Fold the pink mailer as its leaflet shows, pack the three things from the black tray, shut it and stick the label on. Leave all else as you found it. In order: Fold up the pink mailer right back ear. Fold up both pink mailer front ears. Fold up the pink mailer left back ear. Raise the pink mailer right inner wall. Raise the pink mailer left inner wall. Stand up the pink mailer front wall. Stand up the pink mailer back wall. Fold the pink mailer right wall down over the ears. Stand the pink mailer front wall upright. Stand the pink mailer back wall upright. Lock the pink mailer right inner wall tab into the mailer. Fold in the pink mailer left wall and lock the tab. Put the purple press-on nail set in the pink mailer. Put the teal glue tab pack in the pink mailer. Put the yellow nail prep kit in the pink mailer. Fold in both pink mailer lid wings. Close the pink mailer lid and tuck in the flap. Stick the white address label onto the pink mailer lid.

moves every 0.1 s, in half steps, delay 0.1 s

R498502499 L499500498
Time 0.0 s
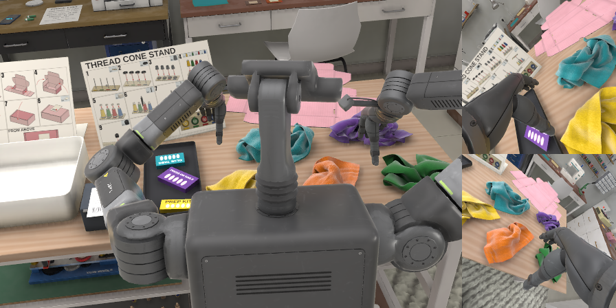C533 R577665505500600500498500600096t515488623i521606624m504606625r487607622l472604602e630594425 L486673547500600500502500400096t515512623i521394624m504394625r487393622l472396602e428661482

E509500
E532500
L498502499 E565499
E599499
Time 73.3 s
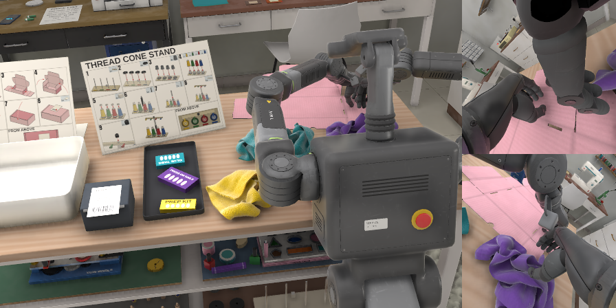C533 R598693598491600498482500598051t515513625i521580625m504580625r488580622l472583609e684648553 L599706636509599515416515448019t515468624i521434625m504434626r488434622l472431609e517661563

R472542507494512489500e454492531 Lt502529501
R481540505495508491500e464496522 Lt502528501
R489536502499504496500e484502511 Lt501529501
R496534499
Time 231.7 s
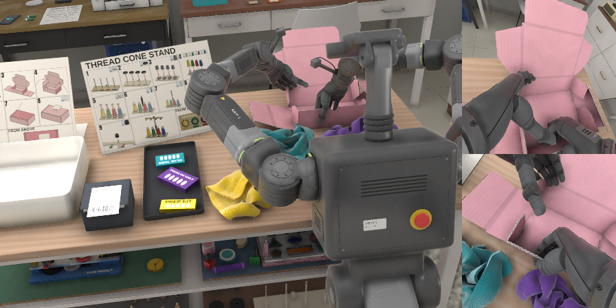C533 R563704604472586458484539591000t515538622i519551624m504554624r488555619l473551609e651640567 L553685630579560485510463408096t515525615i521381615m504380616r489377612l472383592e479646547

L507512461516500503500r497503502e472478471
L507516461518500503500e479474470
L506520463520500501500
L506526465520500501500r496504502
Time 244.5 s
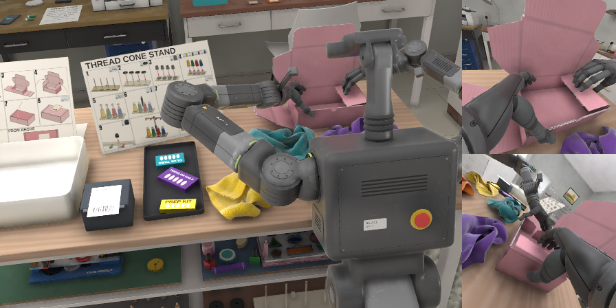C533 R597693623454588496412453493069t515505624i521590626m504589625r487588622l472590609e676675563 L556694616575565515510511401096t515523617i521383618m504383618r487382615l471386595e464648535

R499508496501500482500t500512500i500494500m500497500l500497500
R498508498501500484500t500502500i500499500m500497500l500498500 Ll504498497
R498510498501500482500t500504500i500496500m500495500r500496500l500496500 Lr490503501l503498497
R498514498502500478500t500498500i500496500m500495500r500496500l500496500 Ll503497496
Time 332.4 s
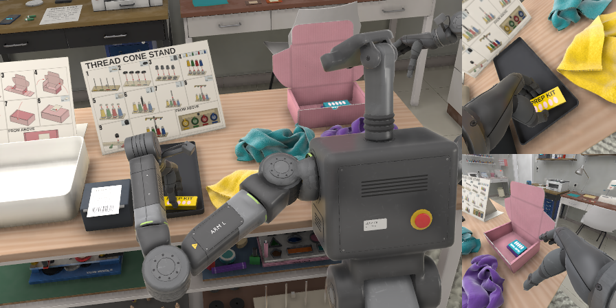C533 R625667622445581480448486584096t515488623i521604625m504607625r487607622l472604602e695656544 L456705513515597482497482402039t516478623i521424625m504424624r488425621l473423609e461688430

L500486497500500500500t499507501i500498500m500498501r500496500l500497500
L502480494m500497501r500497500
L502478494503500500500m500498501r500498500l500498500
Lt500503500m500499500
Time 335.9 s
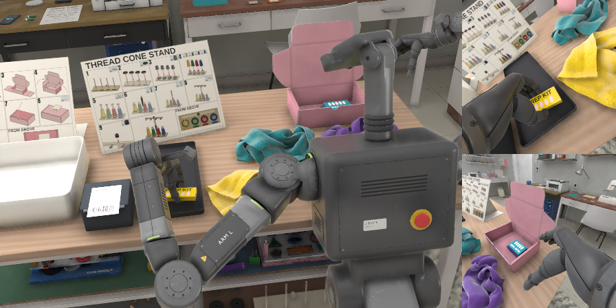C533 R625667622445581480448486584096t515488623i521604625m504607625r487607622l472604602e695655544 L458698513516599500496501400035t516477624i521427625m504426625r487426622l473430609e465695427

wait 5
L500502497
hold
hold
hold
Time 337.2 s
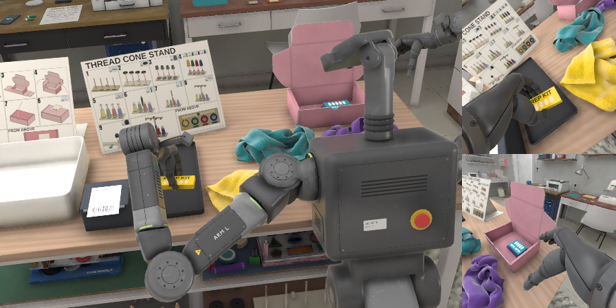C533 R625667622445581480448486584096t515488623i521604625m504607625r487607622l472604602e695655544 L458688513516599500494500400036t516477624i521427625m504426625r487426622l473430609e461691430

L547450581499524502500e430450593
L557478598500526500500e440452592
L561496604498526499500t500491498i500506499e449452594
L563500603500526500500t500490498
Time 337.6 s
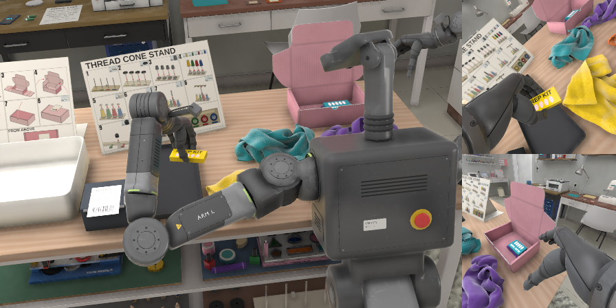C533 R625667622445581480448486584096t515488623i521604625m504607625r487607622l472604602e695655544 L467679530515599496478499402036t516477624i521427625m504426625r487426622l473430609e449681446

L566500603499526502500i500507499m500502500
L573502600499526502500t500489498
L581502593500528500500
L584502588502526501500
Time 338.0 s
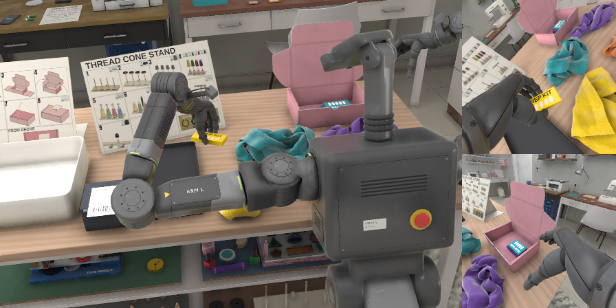C533 R625667622445581480448486584096t515488623i521604625m504607625r487607622l472604602e696656544 L480679550513599491461497408035t515476624i521427625m504426625r487426622l473430609e441672466

L589500585502526501500
L592500581500526500500
L593500580500526500500e517468623
L591502579502526501500e529464623
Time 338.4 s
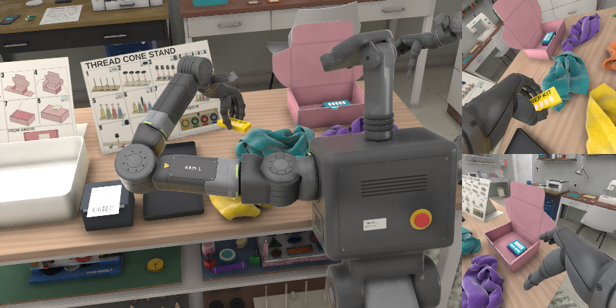C533 R625667622445581480448486584096t515488623i521604625m504607625r487607622l472604602e696656544 L498679567511599489444497417035t516476624i521427625m504426625r487426622l473430609e441665490

L593500580502526501500
L591500579499526502500
L593500580500526500500
L590500580500526500500
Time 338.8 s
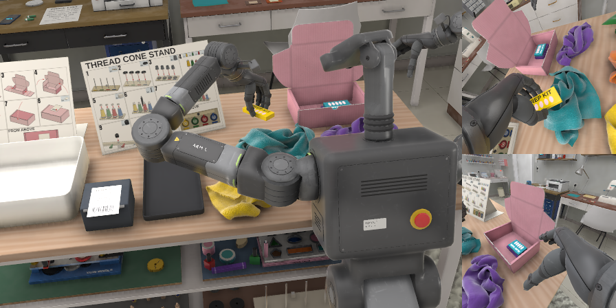C533 R625667622445581480448486584096t515488623i521604625m504607625r487607622l472604602e696656544 L516679583507599486430495429035t516476624i521427625m504426625r487426622l473430609e447660514

L592500581500528500500e577480608
L593502580500528500500e586480602
L593500580502526501500
L591502579502526501500
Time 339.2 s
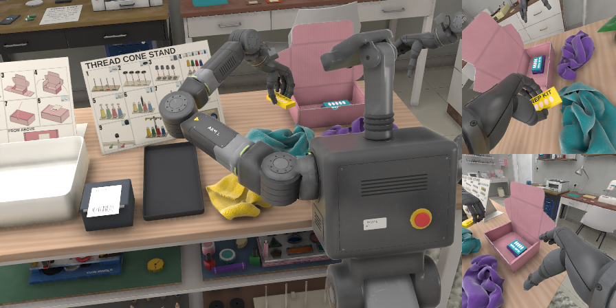C533 R625667622445581480448486584096t515488623i521604625m504607625r487607622l472604602e696655544 L534678599505599484418495443035t515476624i521427625m504426625r487426622l473430609e462656536

L591502579502526501500
L588508576499526502500
L580530570499524502500
L563554556500520500500
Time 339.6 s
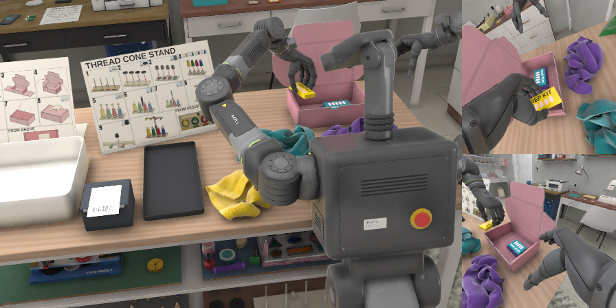C533 R625667622445581480448486584096t515488623i521604625m504607625r487607622l472604602e696655544 L552679615500599483409493459035t515476624i521427625m504426625r487426622l473430609e485655553

L539580535503514500500e560528529
L514590518503508500500
L499590504
L498580499500502500500t500493499i499506500
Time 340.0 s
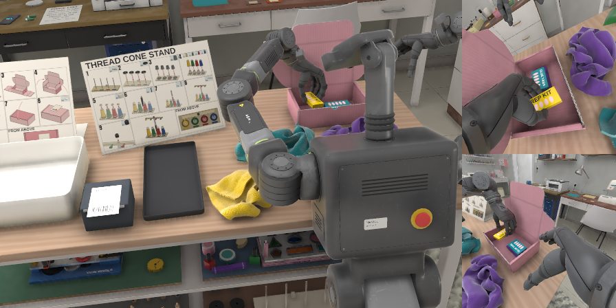C533 R625667622445581480448486584096t515488623i521604625m504607625r487607622l472604602e696656544 L559695622499599483406493467035t515476624i521427625m504426625r487426622l473430609e498660559

L498562499
L500544497i499506499m500501500
L497524498
Lt501494499i500504499
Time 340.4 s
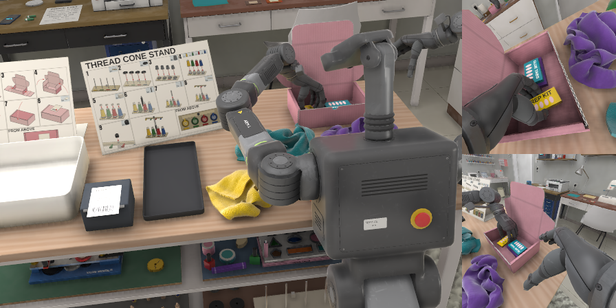C533 R625667622445581480448486584096t515488623i521604625m504607625r487607622l472604602e696656544 L559706622499599483406493468035t515477624i520427626m504426625r487426622l473430609e497668560

L497506498t500498499i500501500r501500500
L497506498500500500500t500501500i500499500m500499500r500499500l500499500
Lt500501500i500498500m500497500r500498500l500498500
Lt500502500i500497500r499497500l500497500
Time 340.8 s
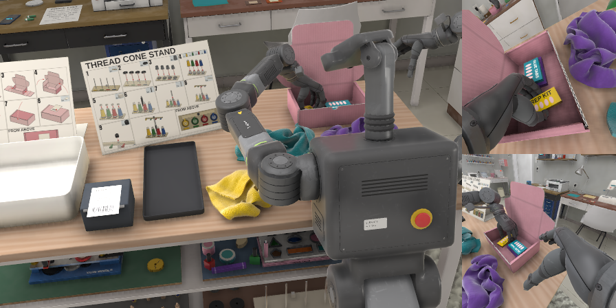C533 R625667622445581480448486584096t515488623i521604625m504607625r487607622l472604602e696656544 L559706623499599484405494468037t515479624i520426626m504427625r488426622l473429609e496668560

Lt500501500m500497501r500498500
Lt500503500i500497500m500495501r500497500l500497500
Li500497500m500494501r500496500l500497500
Lm500493501
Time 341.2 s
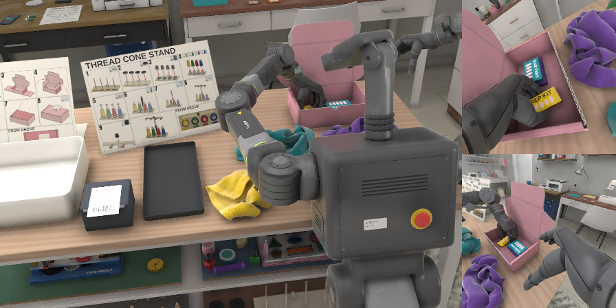C533 R625667622445581480448486584096t515488623i521604625m504607625r487607622l472604602e696656544 L559706623499599484405494468042t515481624i520423626m504425624r488423622l473426609e496668560

Lm500493501r500497500
Lm500493502
hold
Lt500501500m500493502
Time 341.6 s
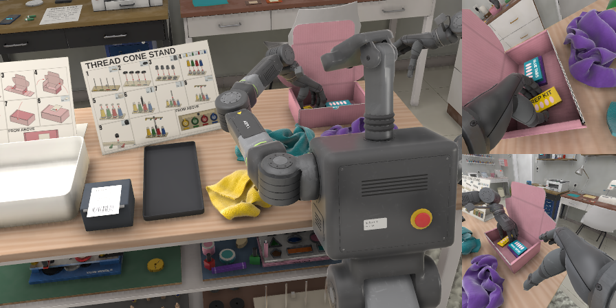C533 R625667622445581480448486584096t515488623i521604625m504607625r487607622l472604602e696656544 L559706623499599484405494468045t515482624i520422626m505422624r488420622l473424609e496668560

Lr500501500
Lm499493502
Lt500502500
Lm499492502r500501500 E492497
E469489
Lt500502500 E436478
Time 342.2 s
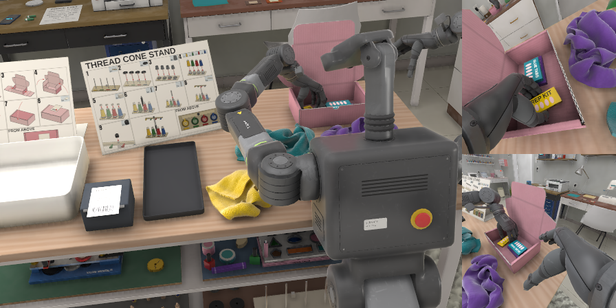C533 R625667622445581480448486584096t515488623i521604625m504607625r487607622l472604602e696656544 L559706623499599484405494468045t515482624i520422626m504422625r488421622l473424609e496668560

Lm500492503 E407468
Lm500491503 E393463
Lt500503499 E401466
Lt500503500 E428475
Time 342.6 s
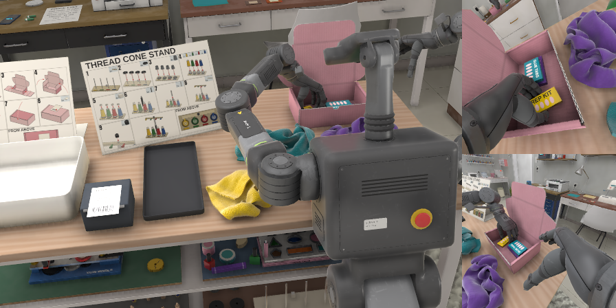C533 R625667622445581480448486584096t515488623i521604625m504607625r487607622l472604602e696656544 L559706623499599484405494468045t515482624i520422626m504421626r488421622l473424609e496668560

hold
hold
Lm500491501
Lt501501500
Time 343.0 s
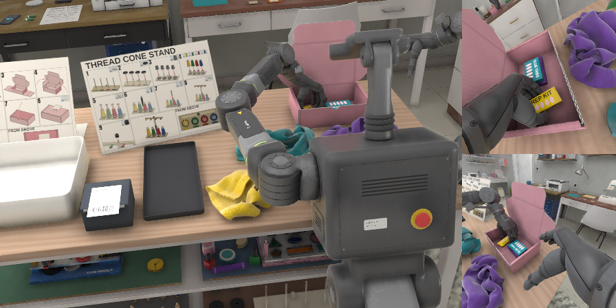C533 R625667622445581480448486584096t515488623i521604625m504607625r487607622l472604602e696656544 L559706623499599484405494468047t515483624i520422626m504421626r488421622l473424609e496668560

hold
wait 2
Le504486500
Lt500499500i501501500m499498500r500501500l500496500e502474500
Lt500494500i500503500m500501500e502468498
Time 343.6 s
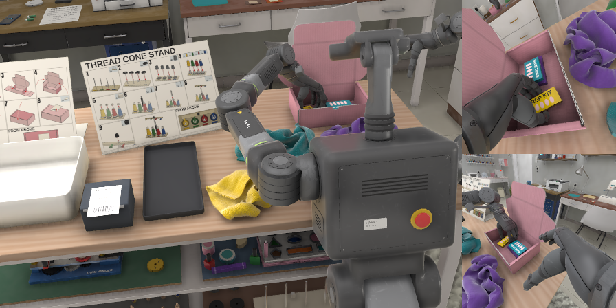C533 R625667622445581480448486584096t515488623i521604625m504607625r487607622l472604602e696655544 L559706623499599484405494468048t516484624i520422626m504419625r488421622l473424609e496667560

Lt500490498i500506499m500503499e504470498
Lt500490498m500503500e506470498
Lt499505500i500498500m500503501
Lt499508501m499503501
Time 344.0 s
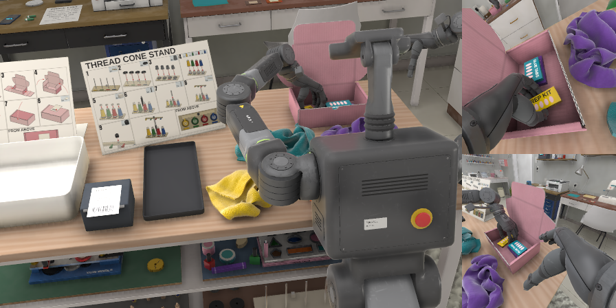C533 R625667622445581480448486584096t515488623i521604625m504607625r487607622l472604602e696655544 L559706623499599484405494468038t516477623i521425625m504421624r488422622l473420609e496661559

Lt499509501
Lt500503500
Lm500501501
Lm500500501
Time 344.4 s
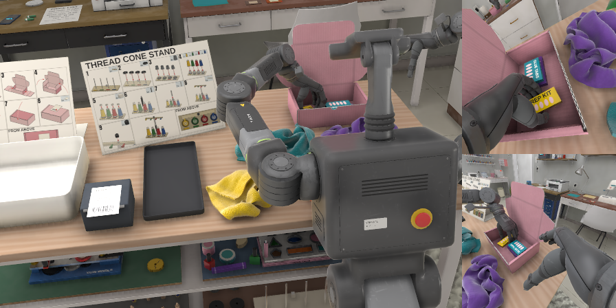C533 R625667622445581480448486584096t515488623i521604625m504607625r487607622l472604602e696655544 L559706623499599484405494468046t514485624i521423625m504424625r488422622l473420609e496661559

hold
Lm500498501
hold
R500508502496506502500t500503501i500499500m500497500r500497500l500498501 L498490496
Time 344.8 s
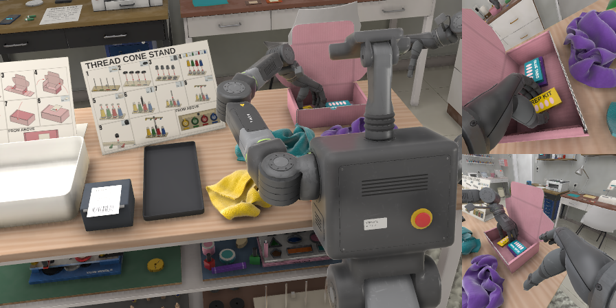C533 R625667622445581480448486584096t515488623i521604625m504607625r487607622l472604602e696655544 L559706623499599484405494468045t515484624i521423625m504425625r488422622l473420609e496661559

R503522508490516505500 L498460494m500497502
R505534514483526509500 L498424494m500498501
R507540517481530511500 L497396492500498500500m500500499e516444495
R504540524481532511500 L485400489496492498500t500503500i500497500m500498499r500497500l500497500e507448490
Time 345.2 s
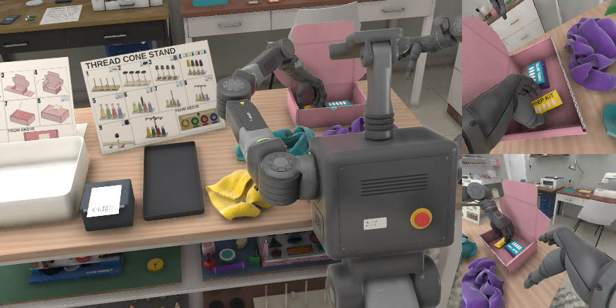C533 R626671624441578480457490590096t515490624i521599626m504604625r488604622l472602603e697657543 L559699622499599483405493468046t515484624i521423625m504422626r488422622l473420609e497657559

R501538538483534511500 L467428487493480491500e477462482
R490528559485532507500t501497499i500507498m500503500r500503500l500502499 L451462488489470487500t500504500i500496500m500495500r500495500l500495500e453484478
R478518583490526503500 L443482490489466487500t500504500i500497500m500496500r500496500
R463508595492516499500l500502499 L445492490489466487500t500504500i500496500m500496500r500496500l500497500
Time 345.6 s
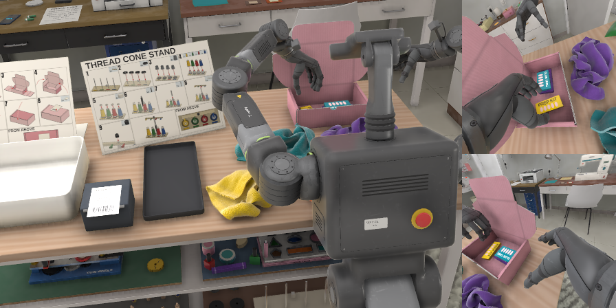C533 R626677632431571485478499598096t515490624i521600626m504604625r488604622l472603603e696658544 L554683620505598480410496457052t515487624i521420625m504420625r488419622l473417609e492650555

R446502600490506499500t500499500 L445494488489466487500t500504500i500496500m500496500r500496500l500497500
R437498590488500499500 L447494488489466485500t500503500i500496500l500497500
R438498574486496499500 L447492488489468485500t501505500i500495500m500495500r500495500l500496499
R454498551490496499500 L447492488489466485500i500497500m500497500r500497500
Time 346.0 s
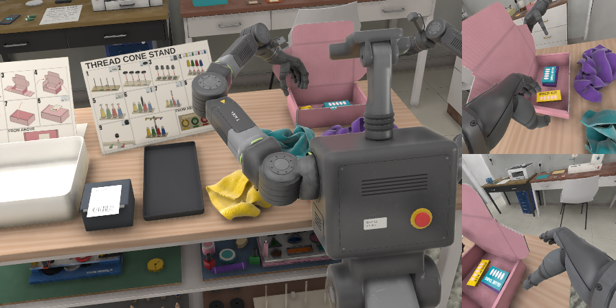C533 R617678651431570484484506599096t515488623i521606624m504607625r487607622l472605602e678657560 L544681619519595475422500438061t514491624i521415625m504415625r488414622l473412609e479651549

R474498524 L447492488489466485500t500506500i500495500m500495500r500495500l500495499e453496462
L449494490489466485500t500503500i500497500m500497500r500497500l500497499e457498463
R502500494500500500500 L454494493489464485500t500505500i500495500m500494500r500495500l500496499
L460498495489464483500t500503500i500497500m500497500r500497500
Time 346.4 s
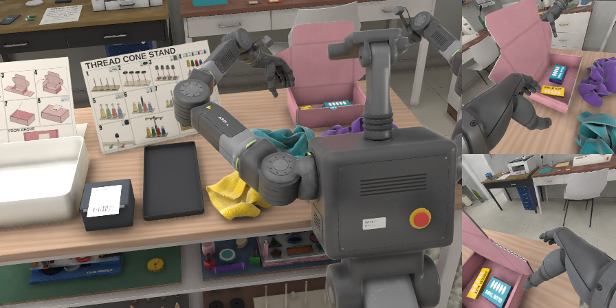C533 R611678658431570479482511598096t515488623i521606624m504607625r487607622l472605602e664657568 L534680617535590475438502421072t515497624i521410625m504410625r488409622l473407608e469651541

L462500499491464483500t500505500i500495500m500495500r500495500l500496499
R498502498 L468502502493464481500i500497500
L472500504493464481500t500505500i500495500m500495500r500495500l499496498
L476502504494466479500i500497500
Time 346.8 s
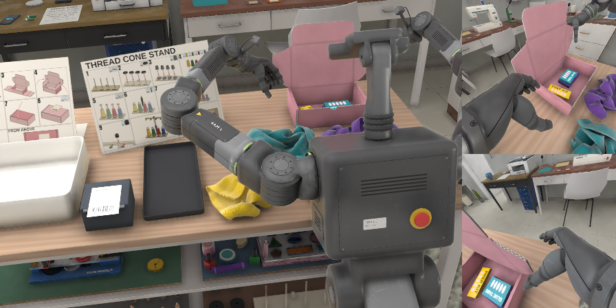C533 R611678658431570479482512598096t515488623i521606624m504607625r487607622l472605602e664657568 L527679617551584480460502408082t515502624i521405626m504405625r488404622l473405607e461653534

L477502506494466479500t500504500i500496500m500496500r500496500l499495498
L479504512493464481500t500503500i500497500m500496500r500497500l499495498e486494479
Re492492501 L482502525495464484500t500504500i500496500m500495500r500496500l500495497
L488500547497468488500t500503500r500496500l500496498
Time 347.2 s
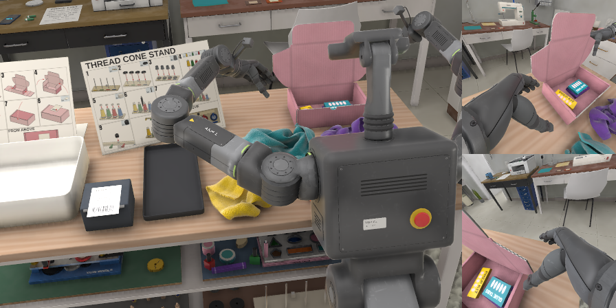C533 R611678658431570479482512598096t515488623i521606624m504607625r487607622l472605602e664657568 L524679619564576489480502402090t515506624i521400625m504401626r487400622l472402606e456654528

L498500574497474492500t500505499i500496499m500495500r500494500l500496498
L513502595494482498500
L532500607490492499500
L545500602486502499500
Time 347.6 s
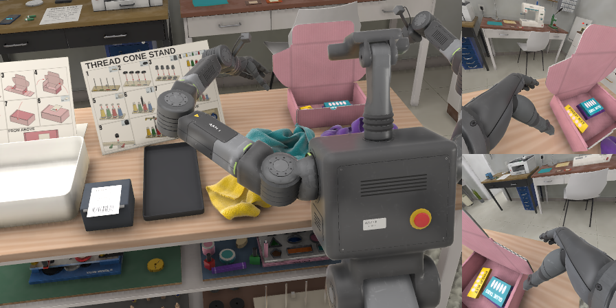C533 R611677658431570479482511598096t515488623i521606624m504607625r487607622l472605602e664656568 L522678633571570501502499400096t515511623i521395625m504394626r487393622l472396602e462653534

L548500586486506499500
L540500561488506499500
L524498530
hold
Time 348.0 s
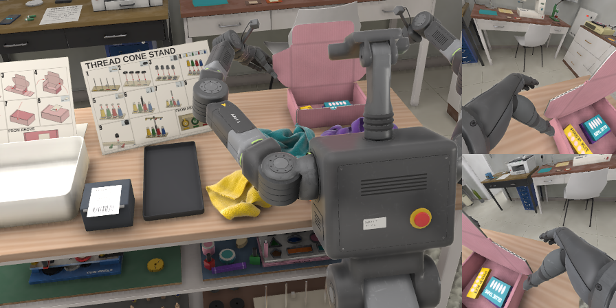C533 R611678658431570479482512598096t515488623i521606624m504607625r487607622l472605602e664656568 L530678651571570492500489401096t515512623i521395624m504394626r487393622l472396602e484655553

L498502496
hold
hold
hold
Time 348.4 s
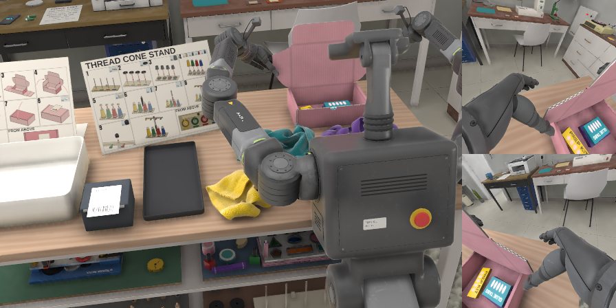C533 R611677658431570479482511598096t515488623i521606624m504607625r487607622l472605602e664655568 L531678652571569492499489401096t515512623i521395624m504394626r487393622l472396602e487655554

hold
R500500494 L500500494
hold
hold
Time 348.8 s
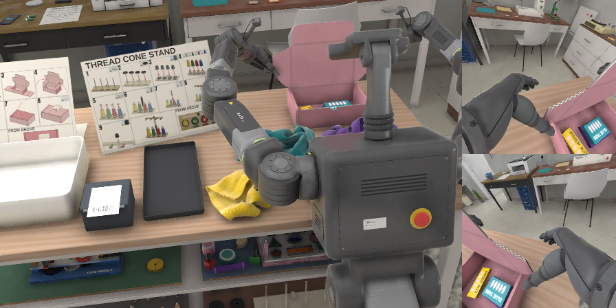C533 R611678658431570479482512598096t515488623i521606624m504607625r487607622l472605602e664656567 L532678652571570492499489401096t515512623i521395624m504394626r487393622l472396602e487655554

hold
R491502489500498500500 L503502486500502500500
R481504481502496500500 L508502477502506498500e486494493
R476502478502494500500 L512500475502508498500
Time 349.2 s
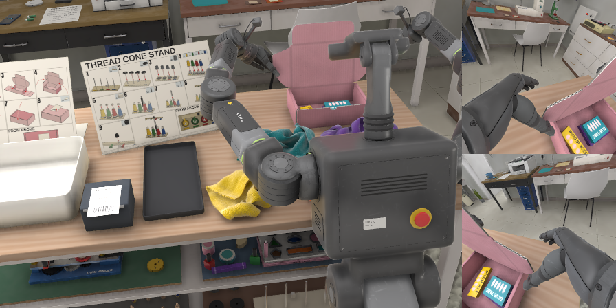C533 R610678657431569479481512598096t515488623i521606624m504607625r487607622l472605602e664656567 L532678651571570491499488401096t515512623i521395624m504394626r487393622l472396602e486655554

R475500480502492500500 L516500479502510498500
R477500482500488502500 L521500482502512500500
R479502480502484502500 L523502482502514500500
R480500474504480502500 L524498478504518498500
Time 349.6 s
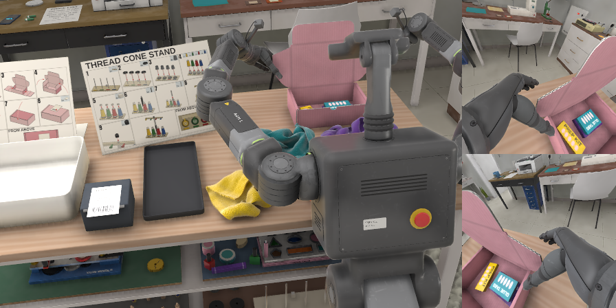C533 R606678653432569475475511596096t515488623i521606624m504607625r487607622l472605602e666656567 L535678647571569487491490401096t515512623i521395624m504394626r487393622l472396602e484655552

R480498468506478502500 L522496472504522498500
R483498465506476502500 L520496467506524498500
R485498463506476502500 L520500467506526498500
R487498465506476502500 L518502467506526498500
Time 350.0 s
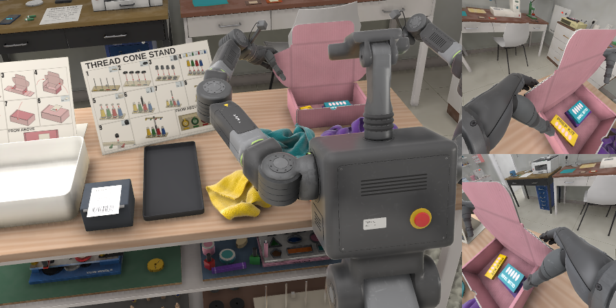C533 R602677648436569467460507592096t515488623i521606624m504607625r487607622l472605602e666657567 L540677642569569479477494403096t515512623i521395624m504394626r487393622l472396602e484656553

R488500467504476502500 L516500469506522498500
R492500477 L512498479504514498500
R495500488502494500500
L500502496
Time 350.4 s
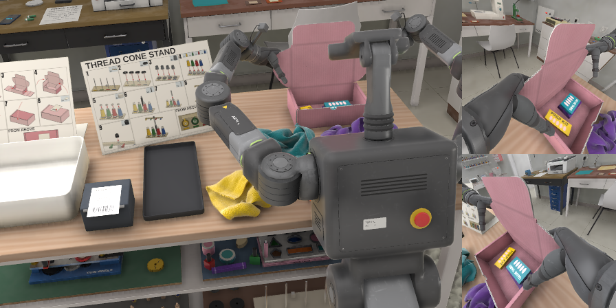C533 R600677642440569461449504586096t515488623i521606624m504607625r487607622l472605602e666659567 L542677637567569472464497407096t515512623i521395624m504394626r487393622l472396602e483658553

hold
hold
hold
R499500480500506500500 L503500480500494502500
R499500464502514500500e557488468 L507500464502486502500e450480466
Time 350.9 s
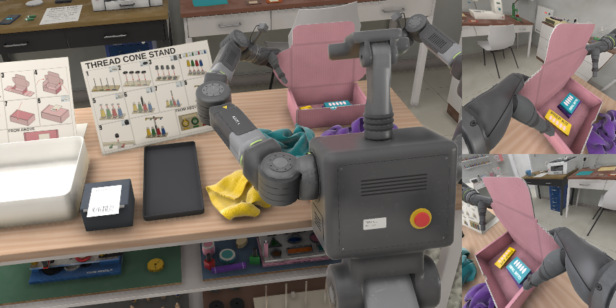C533 R600677642440570461449503586096t515488623i521606624m504607625r487607622l472605602e666659567 L542677637567569472464497407096t515512623i521395624m504394626r487393622l472396602e483658553

R497500458506526498500 L513500459506474502500
R489500463508534501500 L519500465508466501500
R484504473508538501500 L520504475508462501500
R483506483508538501500 L517504485508462501500
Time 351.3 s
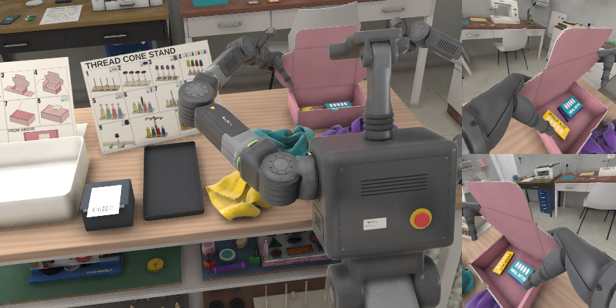C533 R599677636434571476466500594096t515488623i521606624m504607625r487607622l472605602e679656559 L545677631569571488482500402096t515512623i521395624m504394626r487393622l472396602e472653544

R483506489506538500500 L519504489506462498500
R481504489506538502500e506446476 L521504492506462498500e503460486
R481504489506534500500 L521504494506466500500e531414482
R481506491506530500500 L520506496506468500500e551396484
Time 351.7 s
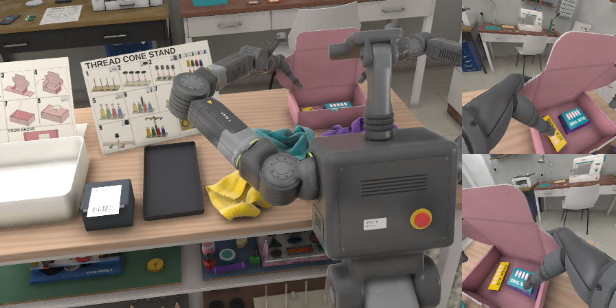C533 R597677635429570497492496600096t515488623i521606624m504607625r487607622l472605602e685649553 L548677631571570509508504400096t515512623i521395624m504394626r487393622l472396602e468644538

R482506493504528498500e482452493 L516504495506470502500e561398487
R486508497504528500500e482470499 L516508497504472500500e544442495
R484506499506528500500 L516506499504474500500
R484508499506530500500 L516508501506470500500
